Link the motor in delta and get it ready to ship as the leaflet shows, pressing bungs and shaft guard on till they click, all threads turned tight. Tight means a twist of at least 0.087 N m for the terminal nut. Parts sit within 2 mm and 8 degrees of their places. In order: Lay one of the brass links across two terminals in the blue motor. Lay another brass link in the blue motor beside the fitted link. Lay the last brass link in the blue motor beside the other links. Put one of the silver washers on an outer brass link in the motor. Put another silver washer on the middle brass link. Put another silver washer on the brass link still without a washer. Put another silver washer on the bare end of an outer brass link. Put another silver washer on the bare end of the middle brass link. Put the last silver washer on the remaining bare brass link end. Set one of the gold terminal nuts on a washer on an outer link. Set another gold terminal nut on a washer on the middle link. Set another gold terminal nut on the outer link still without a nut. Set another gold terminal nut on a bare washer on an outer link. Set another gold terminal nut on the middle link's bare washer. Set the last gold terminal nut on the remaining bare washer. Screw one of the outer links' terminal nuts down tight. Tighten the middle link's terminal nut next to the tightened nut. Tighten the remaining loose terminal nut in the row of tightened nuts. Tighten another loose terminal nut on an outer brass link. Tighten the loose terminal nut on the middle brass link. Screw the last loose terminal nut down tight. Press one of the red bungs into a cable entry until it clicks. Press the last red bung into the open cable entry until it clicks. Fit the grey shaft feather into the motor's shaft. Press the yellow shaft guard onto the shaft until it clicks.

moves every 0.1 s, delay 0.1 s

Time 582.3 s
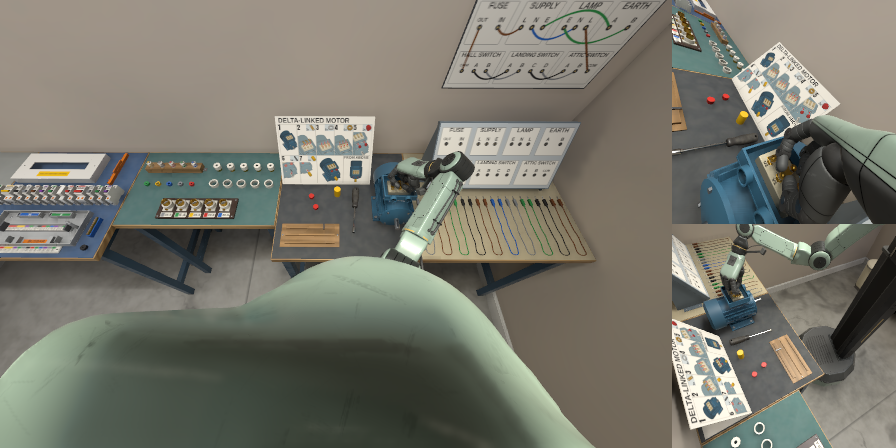C562 R563681389497600505446495584000t514546629i532564631m508553586r486549578e539645294

Rt506503497i496498497
Rt506503497i496497497
Rt506503498i497497498
R500501500t506504498
Rt503499499i499501500
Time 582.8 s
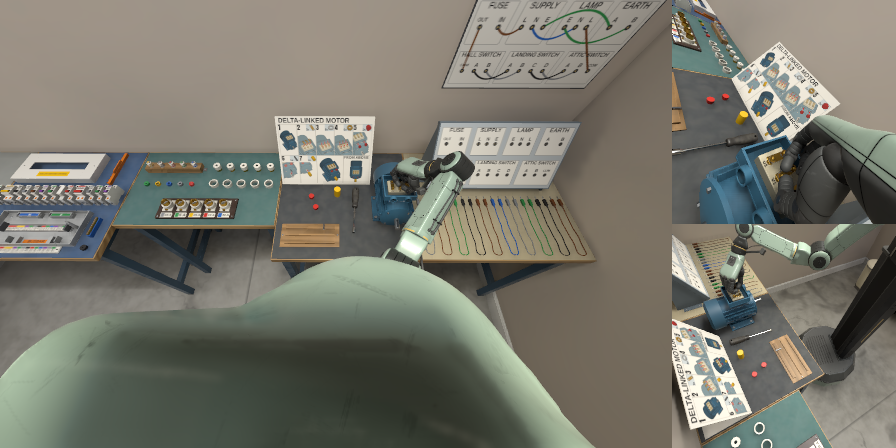C562 R563681389497600505446495584000t520544629i525567630m508553586r486549578e539645294

Rt502497499i499504500
Rt501495500i499506500
Rt498496500i501504500
Rt493499500i505501500
Rt489503500i509497500
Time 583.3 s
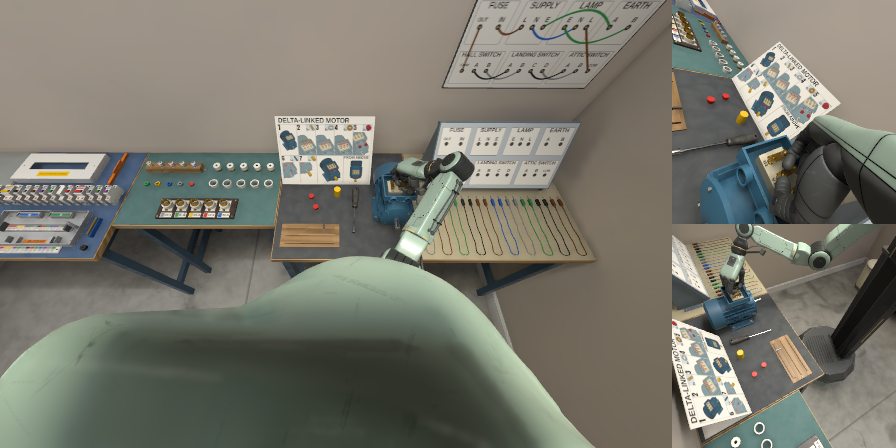C562 R563682389497600504446495584004t523539628i524572630m508553586r486549578e539645294

Rt489505500i509495500
Rt494506500i506495500
Rt499506500i501494500
Rt502507499i497494499
Rt504506499i496494499
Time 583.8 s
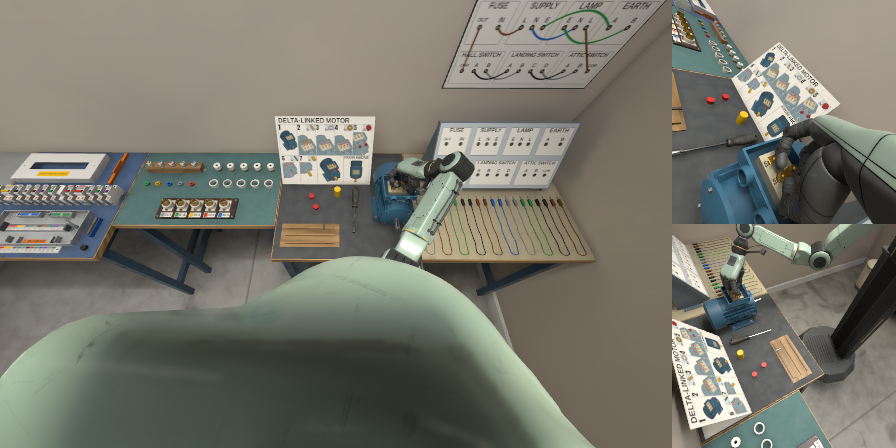C562 R563681389497600505446495584000t513545628i535565630m508553586r486549578e539645294

Rt504504499i497497499
hold
Rt505503499i497498498
Rt506503498i496498498
Rt507502498i496498498
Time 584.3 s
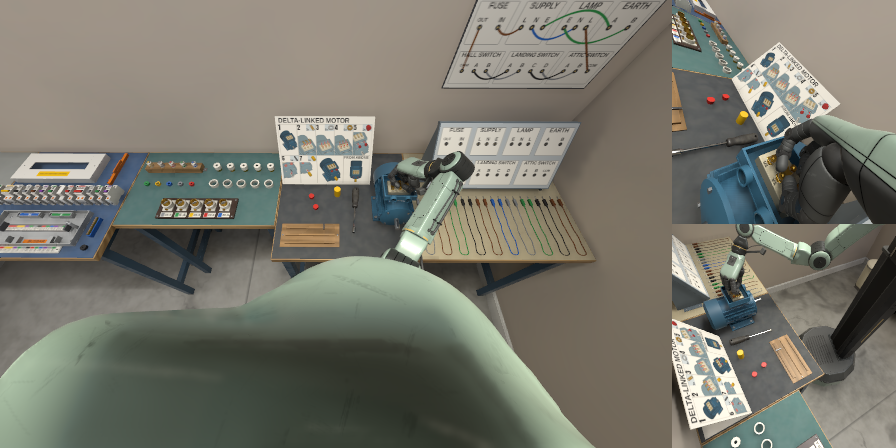C562 R563681389497600505446495584000t514546629i532564631m508553586r486549578e539645294

Rt507503497i496497497
Ri496497497
Rt505504498i497497498
Rt505504498
Rt502498500i499502500
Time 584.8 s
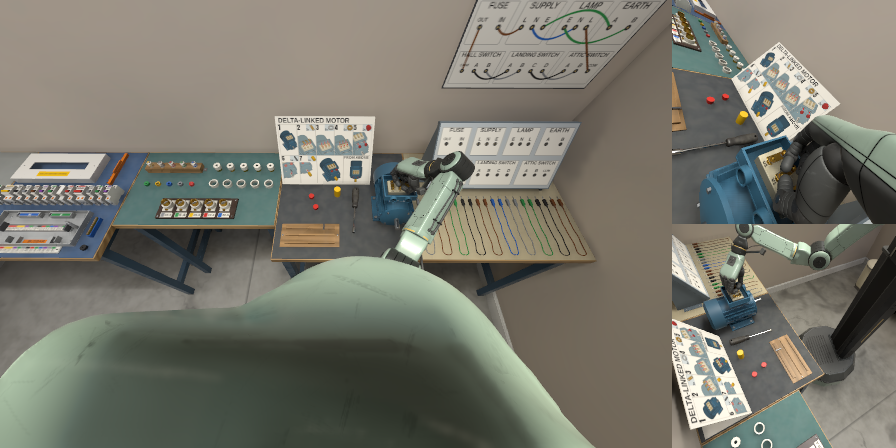C562 R563681389497600505446495584000t520544629i525567631m508553586r486549578e539645294

Rt501495500i499505500
Ri500506500
Rt496497500i504503500
Rt491501500i508499500
Rt489505500i510495500
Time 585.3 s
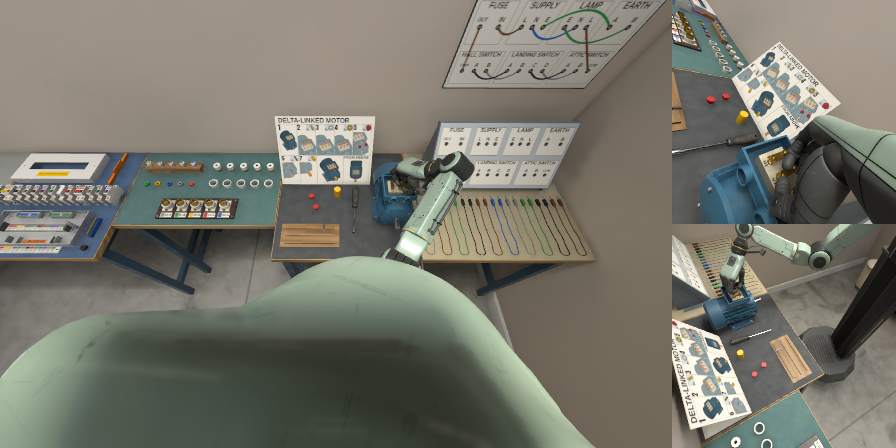C562 R563682389497600505446495584004t522539629i525572631m508553586r486549578e539645294

Rt492506499i507495500
Rt497506500i502495500
Rt500507499i498495499
Rt503507499i496494499
Rt504505499
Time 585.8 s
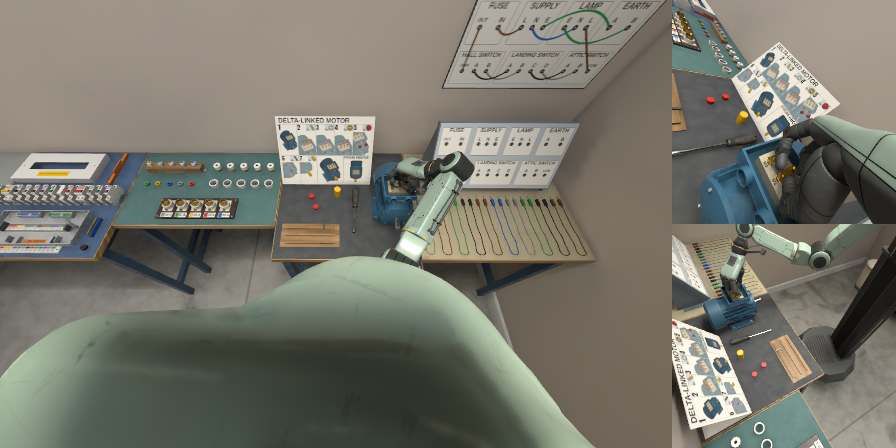C562 R563681389497600505446495584000t513546629i534564630m508553586r486549578e539645294

Ri497497499
Rt505503498i497497498
Ri496498498
Rt506503498
Rt506503497i496498497
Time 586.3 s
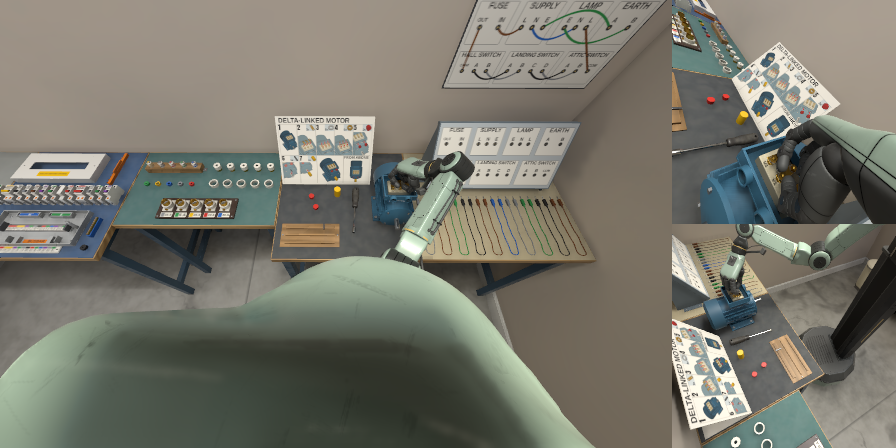C562 R563681389497600505446495584000t515545629i531565631m508553586r486549578e539645294

Rt506503497i496497497
Rt506503498
hold
Rt503499500i500501501
Rt502496499i500504500
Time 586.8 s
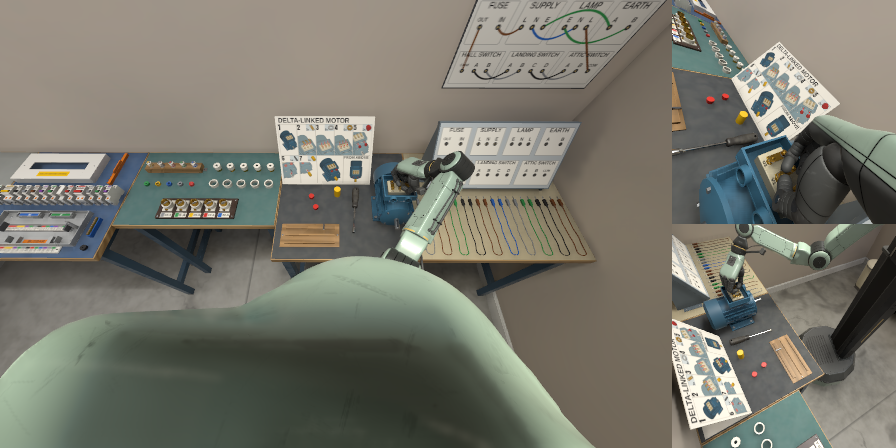C562 R563681389497600505446495584000t521543629i525567630m508553586r486549578e539645294

Rt501495499i499506500
Rt497496500i501504500
R500500500t493500500i506501500
Rt489504500i510497500
Rt490506500i509495500
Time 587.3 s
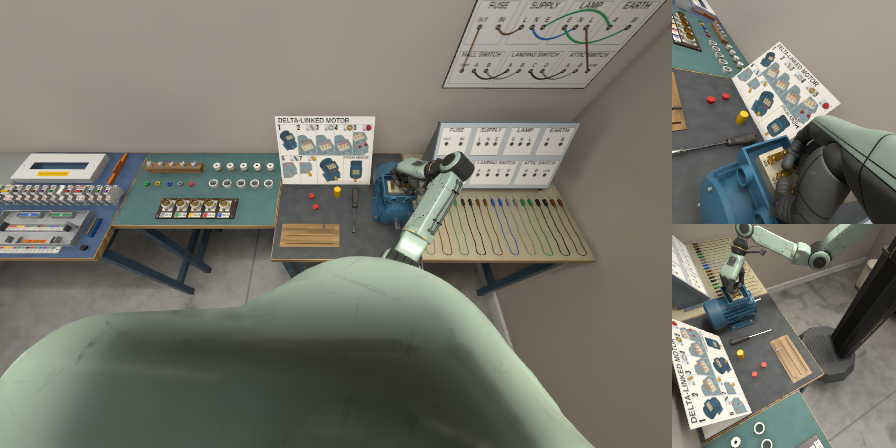C562 R563682389497600505446495584004t520539628i527571630m508553586r486549578e539645294

Rt494506500i504495500
Rt499506500i499494500
Rt502507499i496494499
Rt504506499i496494499
Rt504504499i497497499
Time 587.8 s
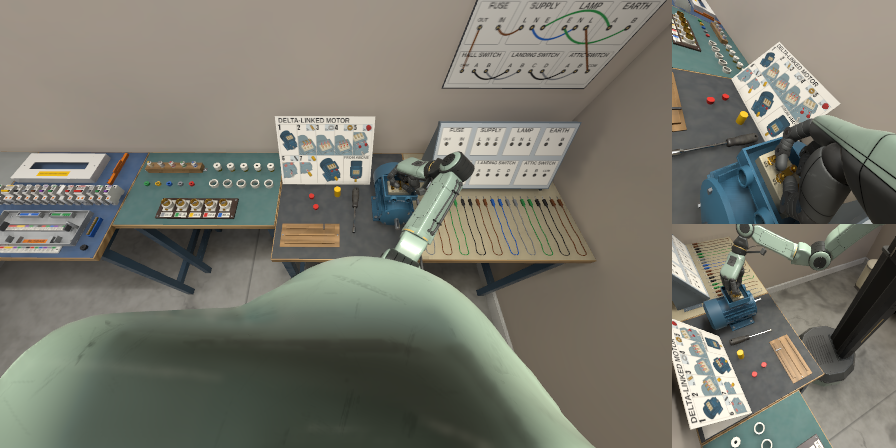C562 R563682389497600505446495584000t513546628i533563630m508553586r486549578e539645294

Ri497497498
Rt505503498i497498497
Rt507503498i497498497
Rt507503498i496498498
Rt507503498i496497498
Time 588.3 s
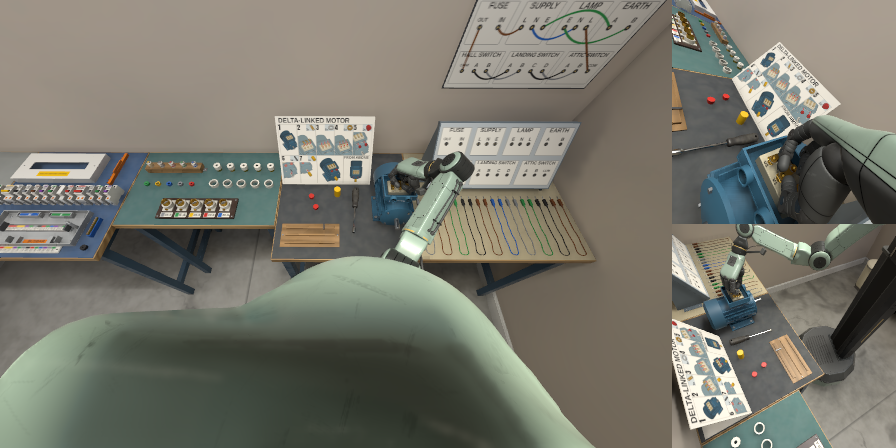C562 R563682389497600505446495584000t515545629i530566631m508553586r486549578e539645294

Rt507503498
hold
hold
Rt502497500i499503500
Rt501495500i498505500
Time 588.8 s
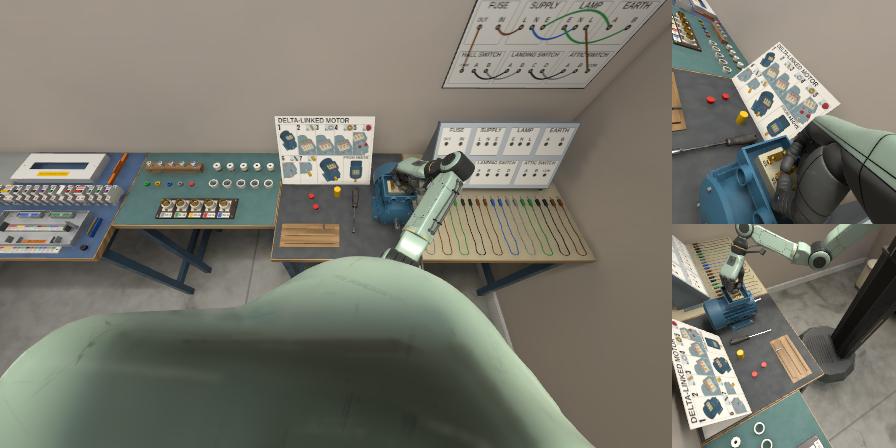C562 R563682389497600505446495584000t522544629i525567631m508553586r486549578e539645294

Rt500495500i500505500
Rt494497500i504502500
R500499500t491502500i509498500
Rt489505500i510495500
Rt492506500i506495500
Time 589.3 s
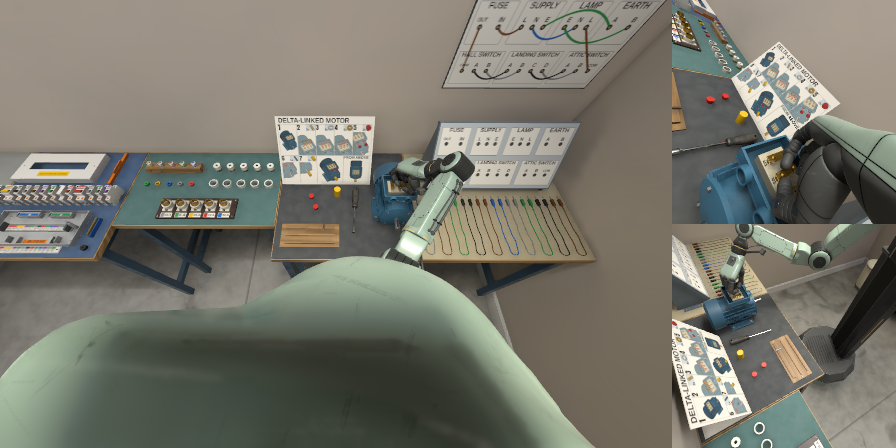C562 R563681389497600505446494584003t517539629i529570631m508553586r486549578e539645294

Rt498506499i501495499
Rt501507499i497495499
R501501501t503507498i496494498
Rt504504499i497496499
Rt504503499
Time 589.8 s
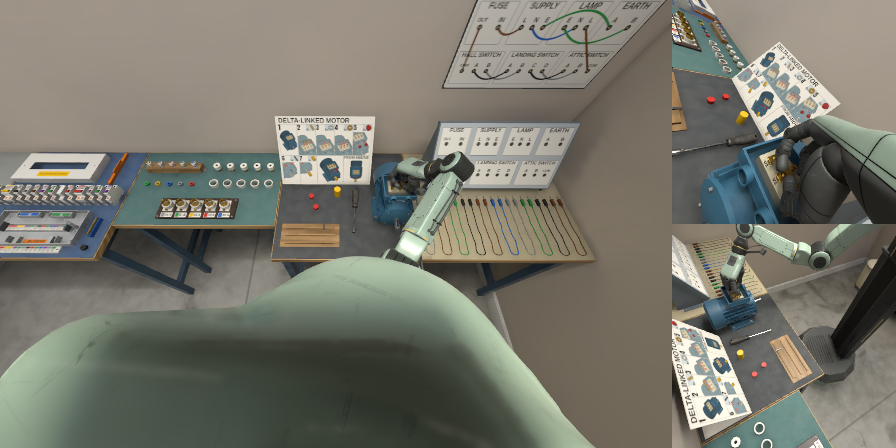C562 R563681389497600505446495584000t513547629i533563630m508553586r486549578e539645294

Rt505503498i497498498
Rt505503498i497498498
Rt506503498i496499498
Rt506503498i496498498
Rt506503498i496498498
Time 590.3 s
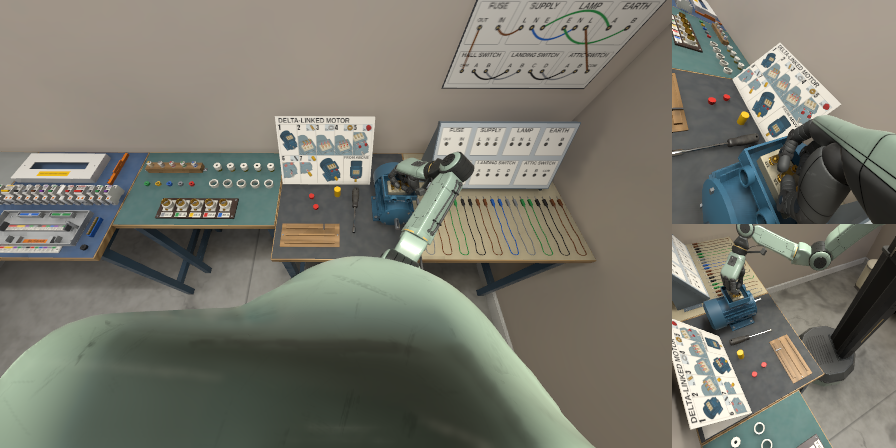C562 R563682389497600504446495584000t517545629i529565631m508553586r486549578e539645294

Rt506503498
hold
Rt502499500i499503501
Rt501496500i499506501
Ri499507501
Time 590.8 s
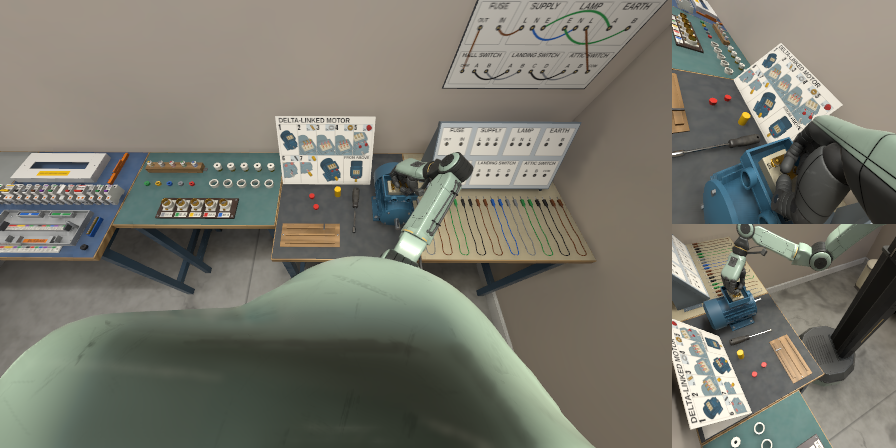C562 R563682388497600504446495584000t522543629i525565630m508553586r486549578e539645294

Rt497497499i502504500
Rt492500500i507500500
Rt489504500i510496500
Rt490506500i508495500
Rt495506499i503495499
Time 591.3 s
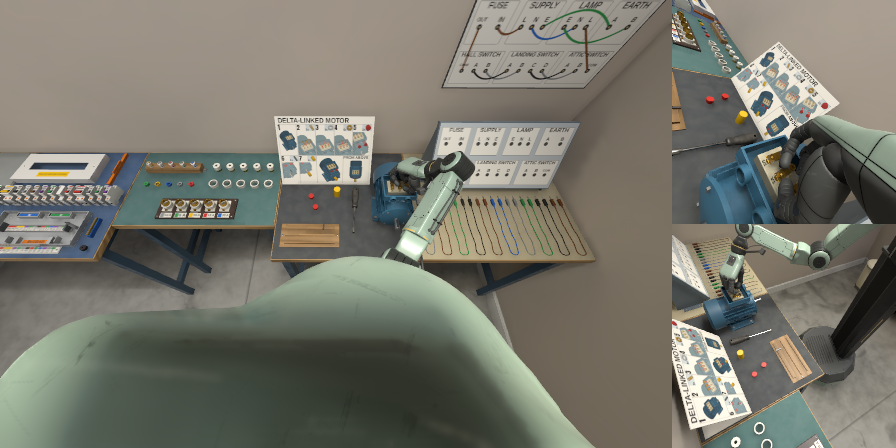C562 R564681389497600505446494584002t515540629i531570631m508553586r486549578e539645294

Rt500506499i499494499
Rt503507499i496494499
Rt504505499i496495499
hold
Rt505503499i497497498
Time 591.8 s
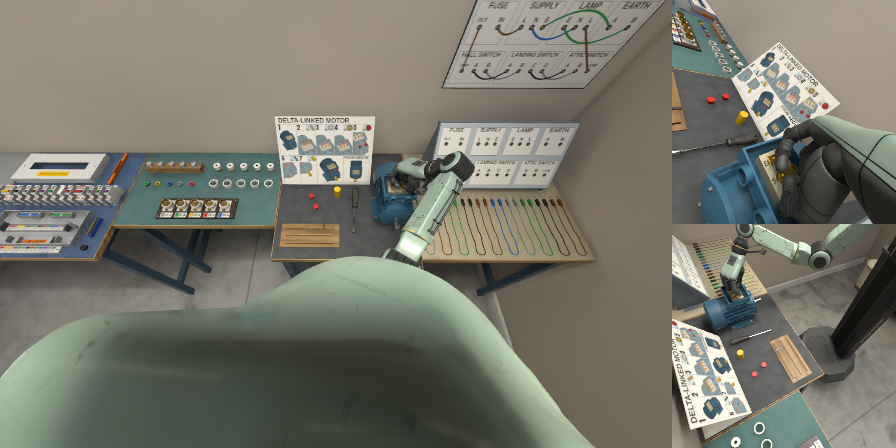C562 R563681389497600505446495584000t513547629i533563631m508553586r486549578e539645294

Ri497498498
Rt507502498i496498497
Rt509502498i496498497
Rt509503498i496497497
Rt509504498i497496498
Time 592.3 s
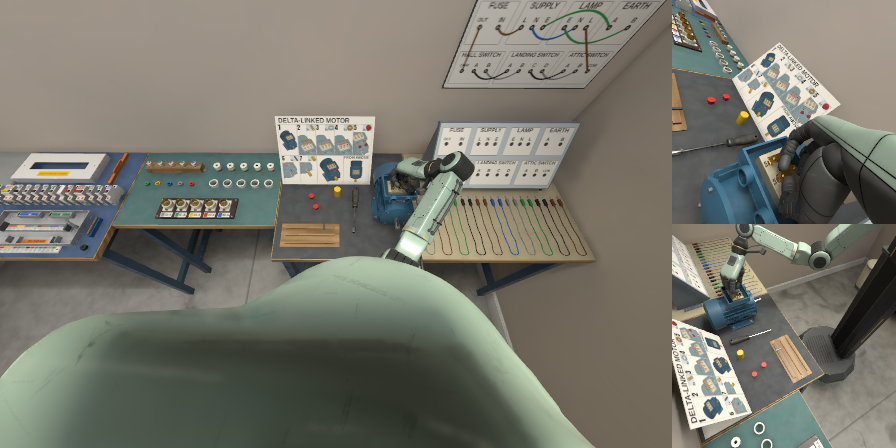C562 R563681389497600505446495584000t515545629i529567631m508553586r486549578e539645294

Rt507504498
Rt505504498
Rt502501498i500499499
Rt501497499i499504499
Rt501495500i499506500
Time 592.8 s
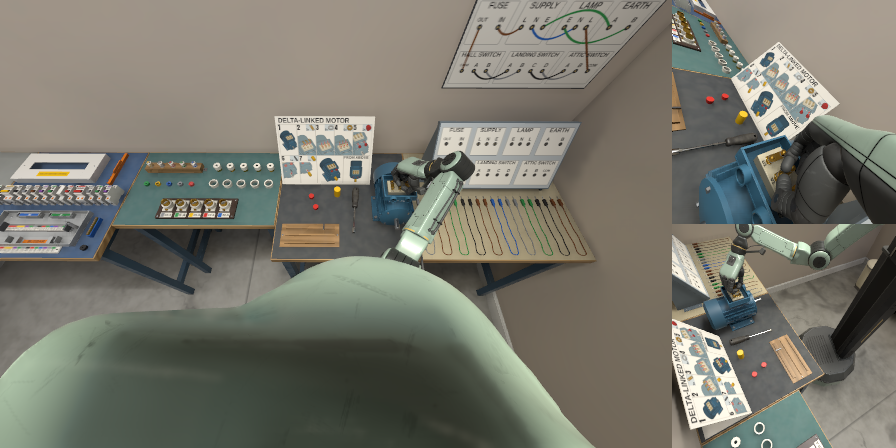C562 R564681389497600505446495584000t522543629i525567631m508553586r486549578e539645294

hold
Rt499497500i500502500
hold
Ri501500500
Ri500501500
R500500500t500501500m500499503r500499501
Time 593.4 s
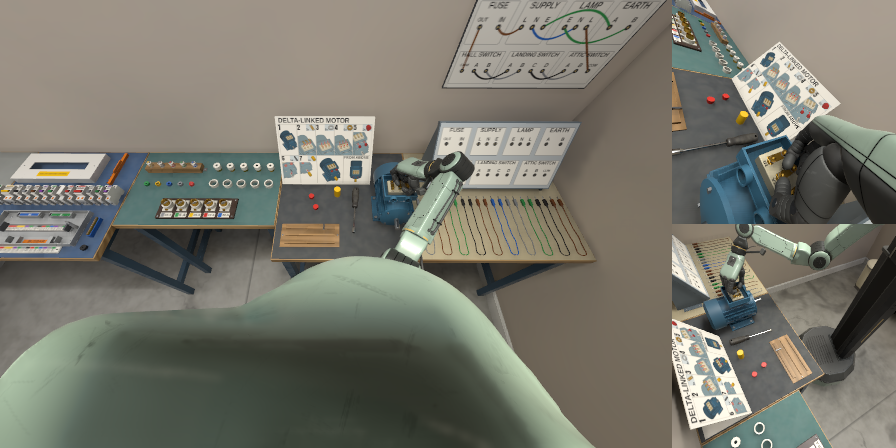C562 R563682389497600505446495584005t522538628i525572631m508553586r486549578e539645294

Ri499501500m500499504r500499502
Ri499500500
R500499500501502500500
R500498500502506501500t500501500
R500498499504510502500
R500498498506514503500
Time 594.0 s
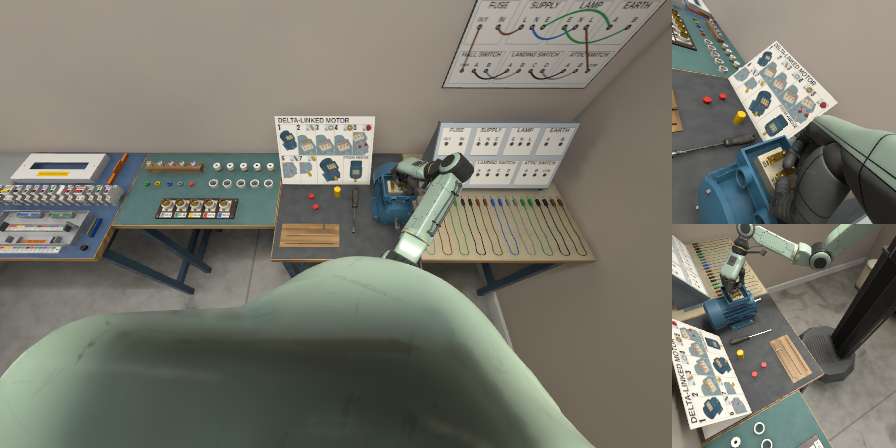C562 R563681389497600506450493586004t522539628i524573631m508552590r487548579e538646292

R500499497507515503500
R500500498507515502500
R500502499505512502500
R500503500503507502500
R500502500502503501500
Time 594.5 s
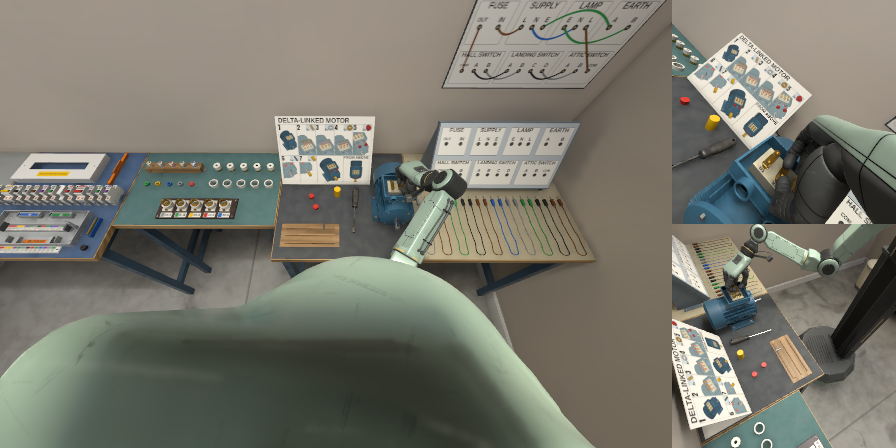C562 R563681389495598518474481595003t522540628i524573631m508552590r487548579e532653283

R500501500501501500500
hold
hold
Rt500501501i500497500
Rt500504501i501495500
Rt500504500i501495500
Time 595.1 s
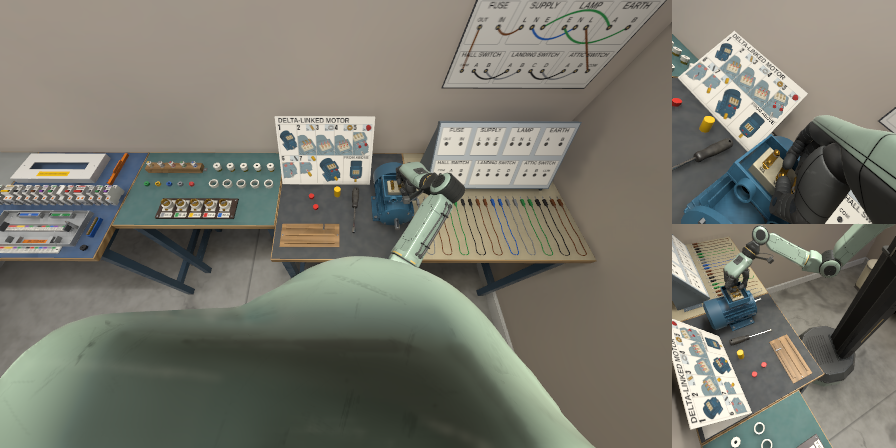C562 R563681389495598520477479595003t522540628i524573631m508552590r487548579e531654281

Rt500504500i501495500
Rt500504500i501495500
Rt500499500i500495500
Rt501505496i501494496m500500499r500500499
Rt502515490i503485489m500500496r500500497
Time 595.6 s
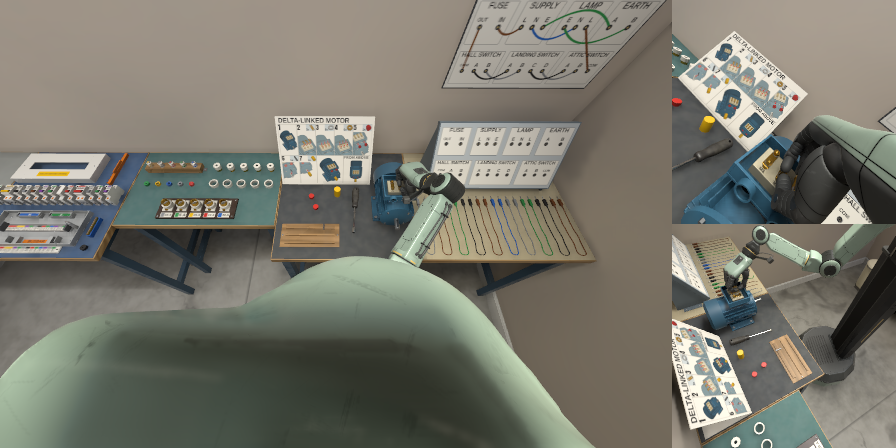C562 R563681389495598520477479595000t522543630i525567632m508552590r487548579e531654281

Rt503524485i505478483r500500496
Rt503525485i505477483m500500496
Rt504526484i506476482m500500496r500500497
Rm500500496r500500497
Rm500500496r500500497
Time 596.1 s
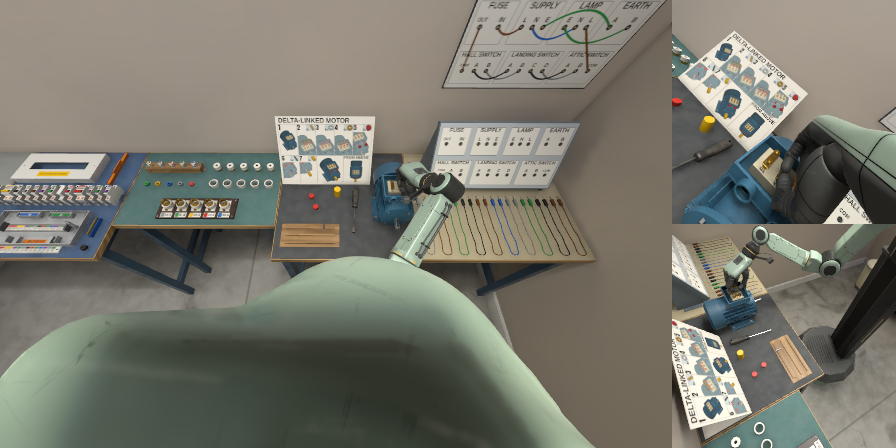C562 R563681389495598520477479595000t522544629i525567632m508552584r487548575e531654281

Rm500500496r500501497
Rm500500496r500501497
hold
Rm500501497r500501497
hold
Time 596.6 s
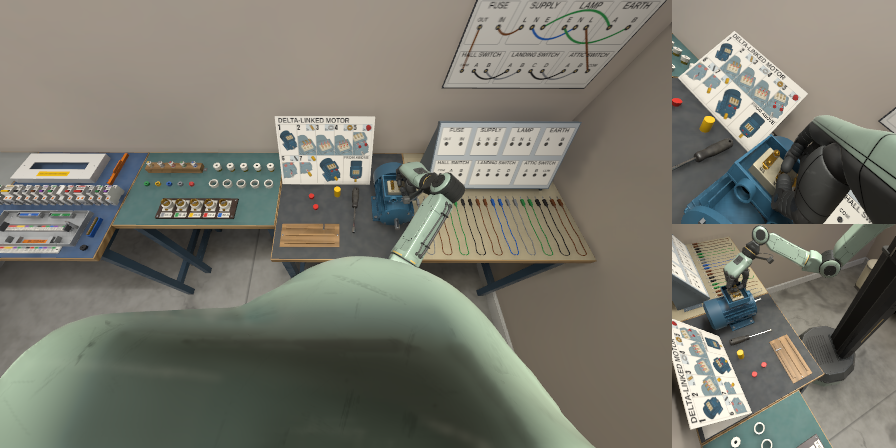C562 R563681389495598520477479595000t522544629i524567632m508552578r487549570e531654281

hold
Rm500501499r500502499
hold
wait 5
R500500500500506500500
R500500500500512500500
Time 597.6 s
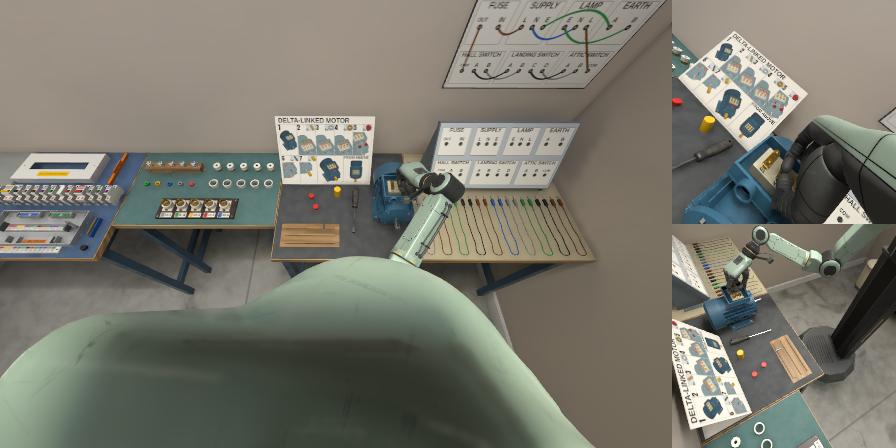C562 R563681389495598520478479595000t522544629i524567632m508554576r486552568e531654281

R500500499500514500500
R500500499501514500500
R500501499501513500500
R500501500500513500500
R500501500500514500500
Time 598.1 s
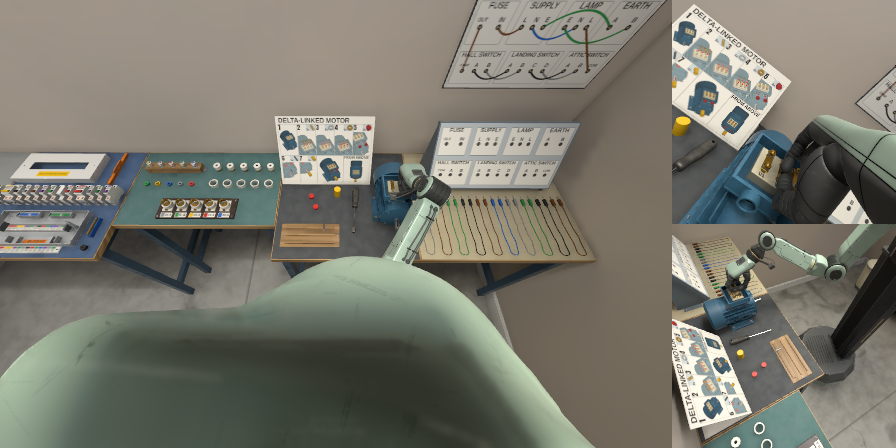C562 R564681389500598521503479598000t522544629i524567632m508554576r486552568e525657277

R500501500500514499500
R500500500500514500500
R500501500500514500500
R500501500500514500500
R500501499500514500500
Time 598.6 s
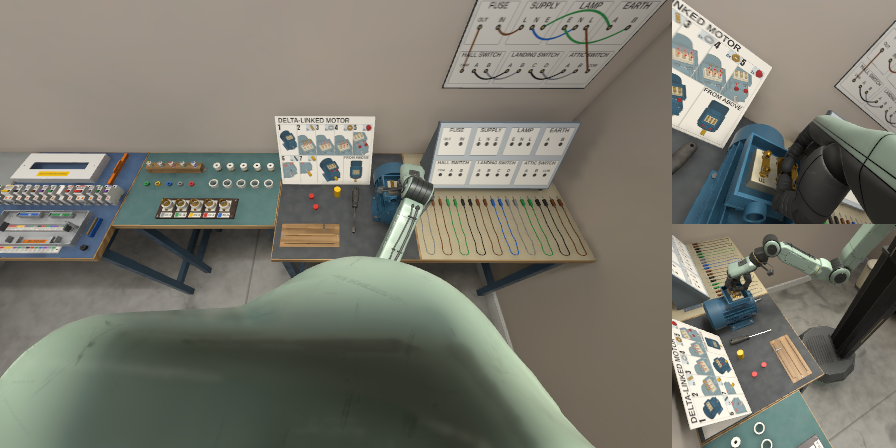C562 R564681388506598520528479594000t521544629i524567632m508554576r486552568e521658274

R501501499500514500500t505525484i506475480
R501501500500514500500
R500500500500514500500
R500501500500513500500
R500501500500513500500
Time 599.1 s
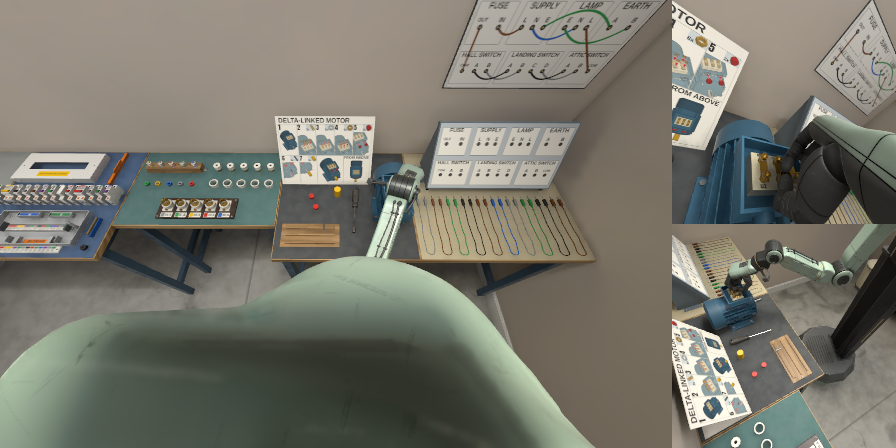C562 R564681388511598518552479583000t520544629i525567632m508554576r486552568e517659274

R500501500500514500500
R501501500500514500500
R501500500500513500500
R501500500499508500500t508525485
hold
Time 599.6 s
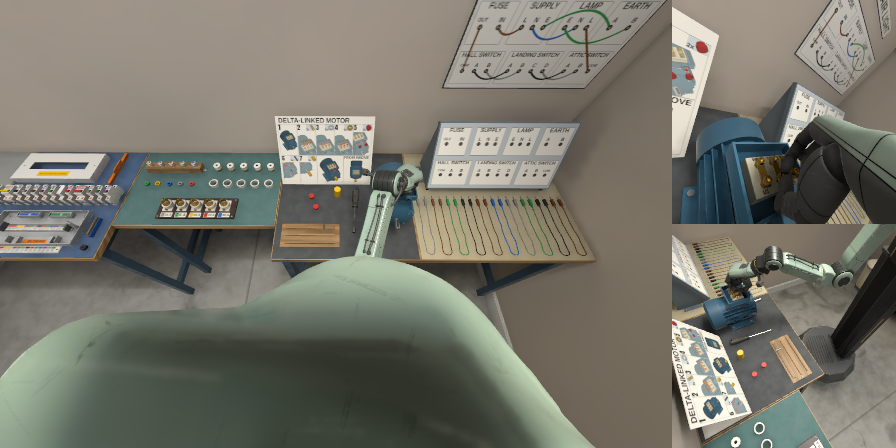C562 R564681388515598515570479568000t519544629i525567632m508554576r486552568e515658277

hold
Rt506520489i504480486
R500501500t502507497i501493496
Rt499500500i500501500
Rt500499500
Ri500502500
Rt500498500
Rt500496500i500504500
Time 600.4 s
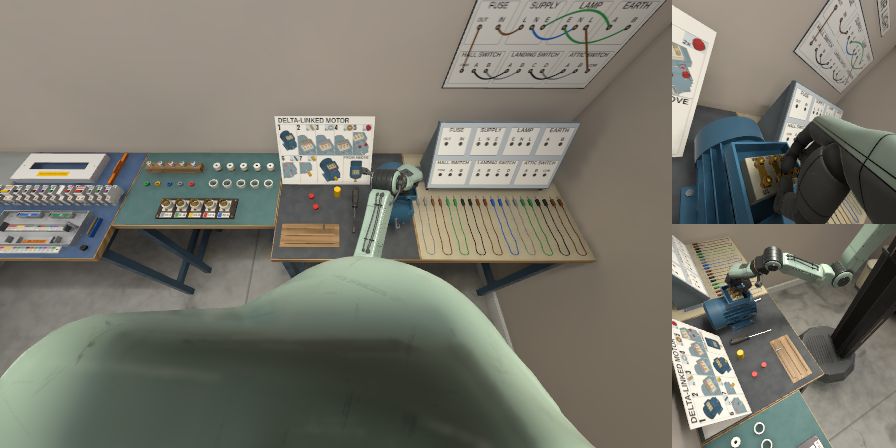C562 R564682388515598514571480567000t519543629i525568632m508554576r486552568e515658277

Rt501495500i499506500m500499504r500498503
Rt502498500i499504499m500498508r500499506
Rt502500500m500498509r500499506
Rt502501500m500500508r500499507
Rm500500506r500499506
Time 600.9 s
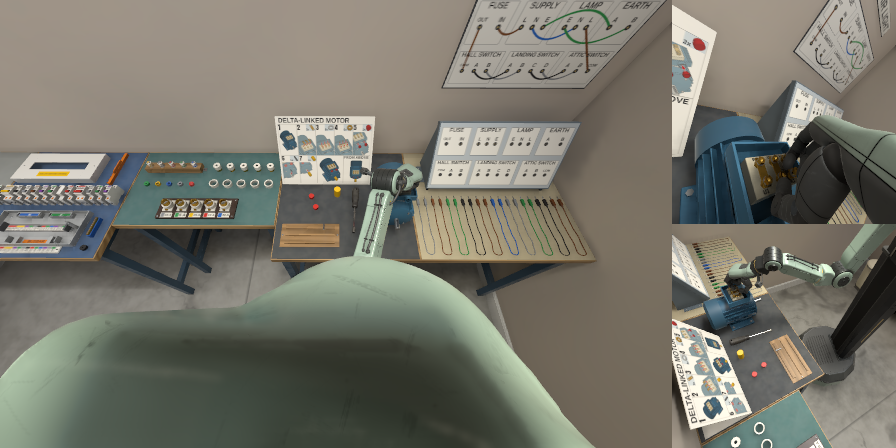C562 R564682388515598514571480568004t521539629i524573631m508552584r486550574e515658277

Rm500500503r500498505
Rm500500502
hold
R500499500
R500494500500499500500
R501490500500497500500
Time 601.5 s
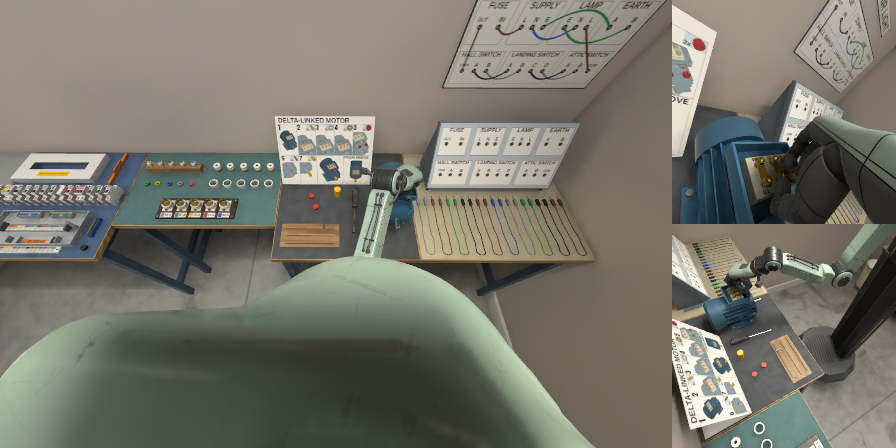C562 R564681388515598514571480568004t522540629i524573631m508552589r487548580e515658277

R502491500499492500500
R503495500498486500500
R503498500498483500500
R504500500498482501500
R504500501498482501500
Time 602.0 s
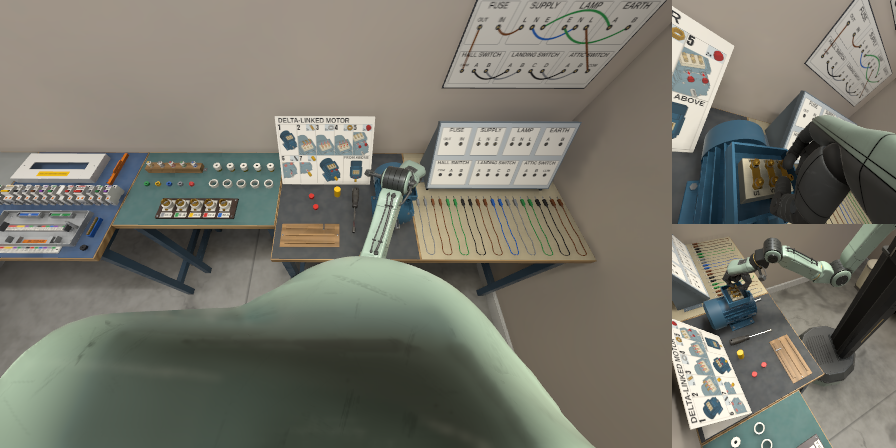C562 R565678388513598514557481580004t522540629i524573631m508552589r487548580e517658277

R504500501498481500500
R504500501498481500500
R504500500498482501500
R504500500498482501500
R504499501498481501500
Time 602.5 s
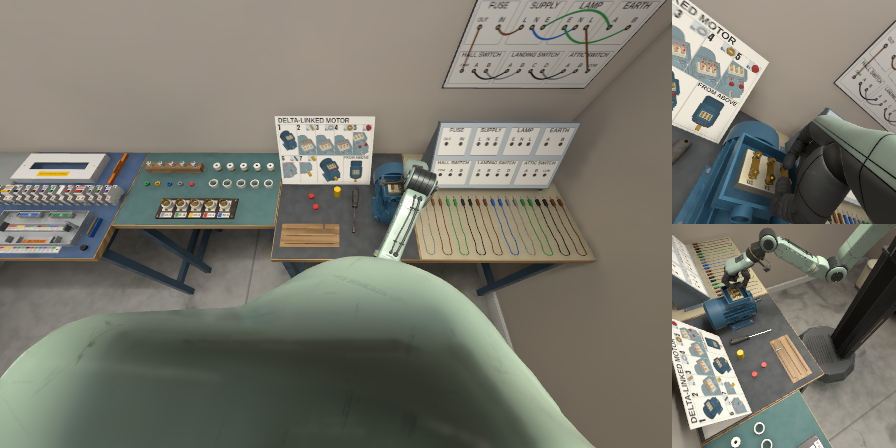C562 R566678388507599513525485596004t522540629i524573631m508552589r487548580e523656279

R503499501498481501500
R503500500498482501500
R504500500497482500500
R504500501497482500500
R503500501498482501500
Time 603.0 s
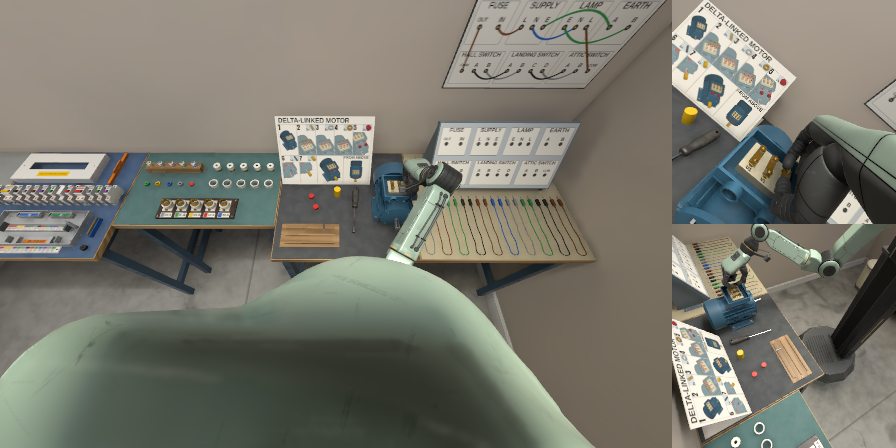C562 R568678388502599511490490599004t522540629i524573631m508552589r487548580e531652285

R504500501498481501500
R504500501498481501500
R503500501498483500500
R503501501498486500500
R502502501498489500500
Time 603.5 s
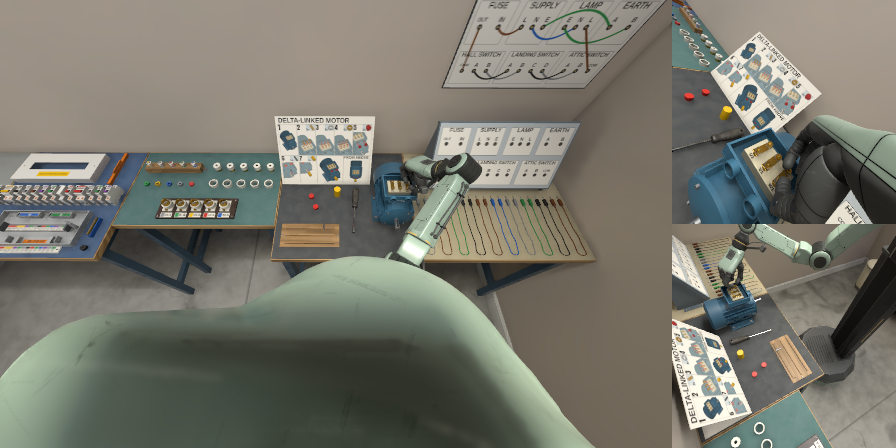C562 R570678389498600507456493589004t522540629i524573631m508552589r487548580e540645293

R501505500499493500500
R500507500
R500505500
hold
hold
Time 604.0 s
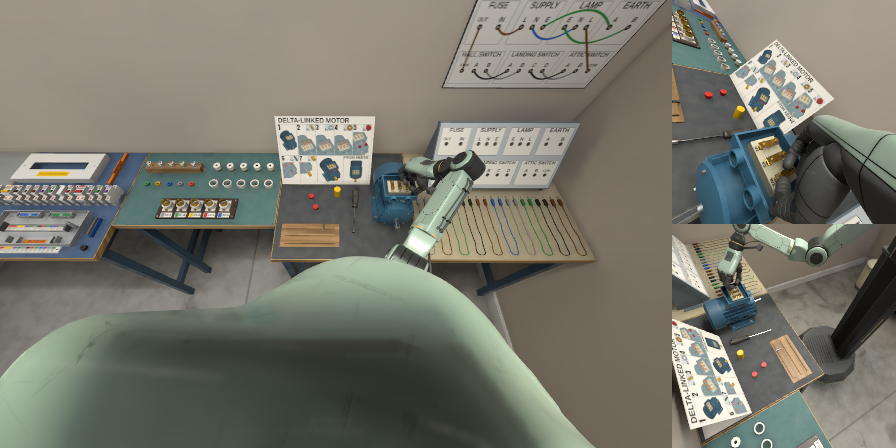C562 R570681389497600505446495584004t522540629i524573631m508552589r487548580e543642295

Rt501503500i501496500
Rt501505500i501494500
hold
Rt500500499i500494500
Rt500498499i501494499
Rt500501498i500498498
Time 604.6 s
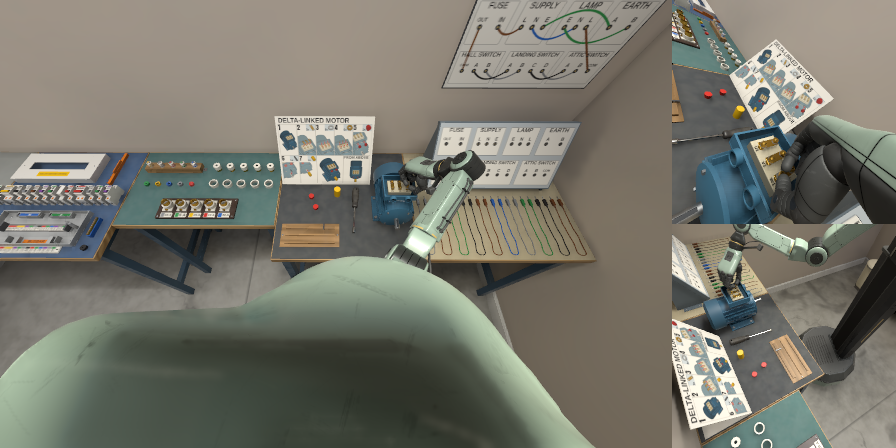C562 R570681389498600505446495584000t522543629i525568631m508552589r487548580e543642296

R500501499t500504498i500497497m500500497r500500497
Ri500498498m500500496r500500496
Ri501496498
Ri501496498m500500496r500500496
Rm500500496
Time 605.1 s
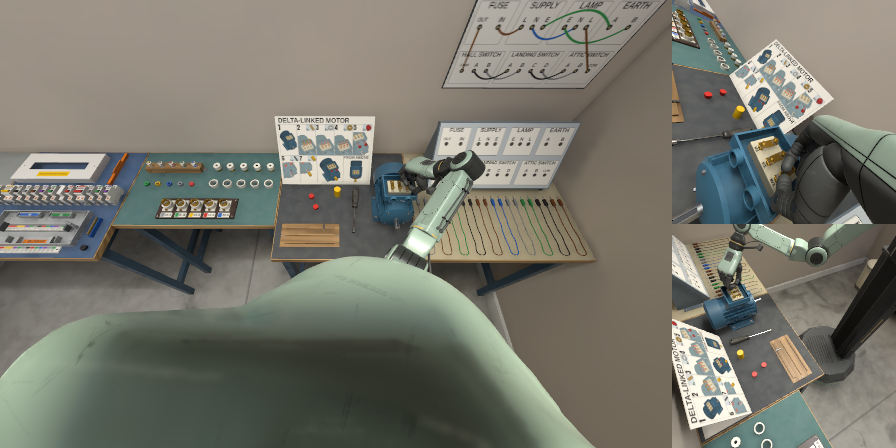C562 R570681389498600505446495584000t522543628i525567631m508552585r487548576e543642295

Rm500500496r500500497
Rm500500496r500501497
hold
hold
Rm500501498r500501498
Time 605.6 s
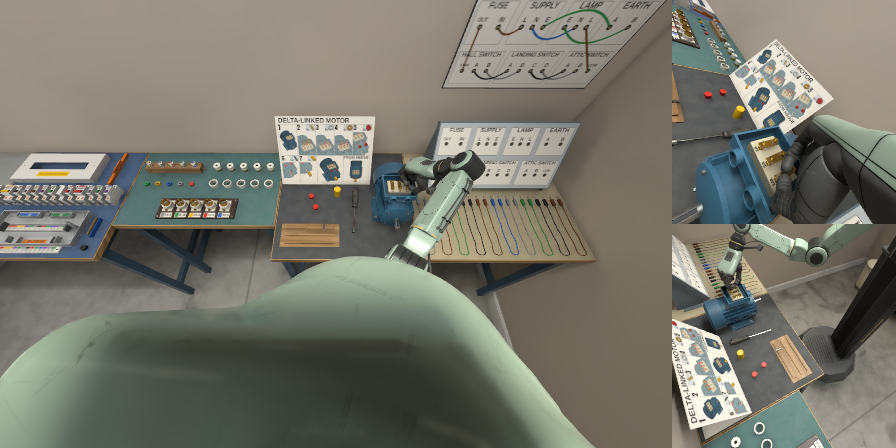C562 R570681389498600505446495584000t522543628i525567631m508552579r487549571e543642295

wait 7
Rt500501499i500499499m500500502r500500501
Rt500496500i501504500m500500503r500499503
Rt499496500m500500503
R500500500t495497500i504503500m500500503r500499503
Rt491501500i507499500m500500503r500500502
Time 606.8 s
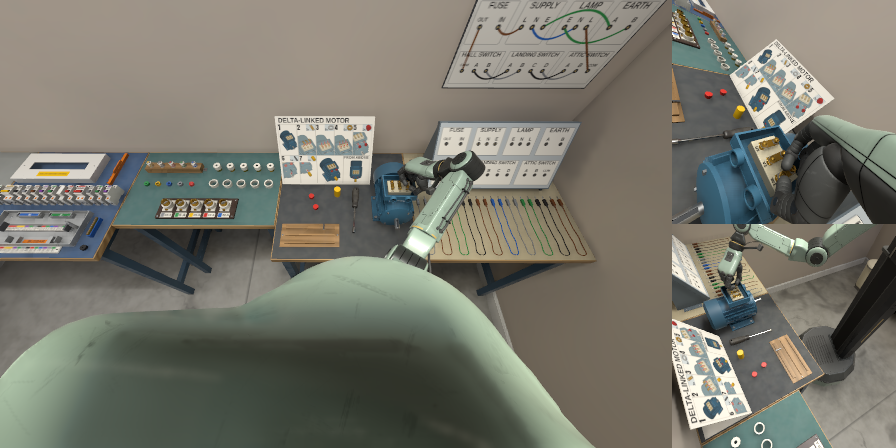C562 R570681389498600505446495584003t522540628i526571631m508553581r487549572e543642295

Rt491504500i509496500r500500502
Rt494505500i506496500m500500502r500500502
Rt499505500i501495500r500500502
Rt503506500i497494499m500500502
Rt505506499i495493498r500500501
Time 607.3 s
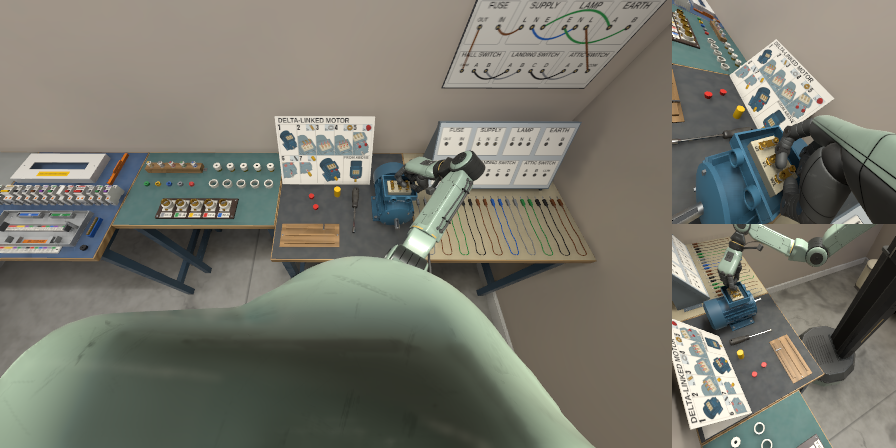C562 R570681389498600505446495584000t512545628i534566631m508553584r487549575e543642295

Rt505504499i497496498r500500501
Ri497497498
Rt505503498i497497498
Rt506503498
Rt506503498i496497498
